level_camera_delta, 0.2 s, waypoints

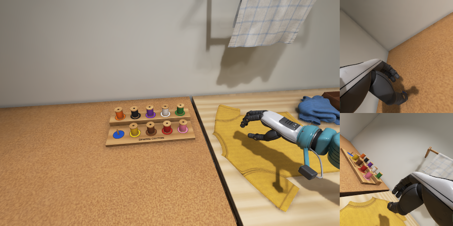R 260 362 344, -33 81 49, -46 -59 67, 24, tips 15 27 124, 21 66 125, 4 66 125. L -698 366 228, 0 100 0, 55 0 -83, 45, tips 15 -17 124, 21 -77 126, 4 -76 125. Base. Head 0 40. Camera 1259, 0 64 76, 100 0 0

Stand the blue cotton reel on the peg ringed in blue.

R500500500500500500501t500499500i500500500m500500500 L471513488500496500501t499500500i500500500m500500500
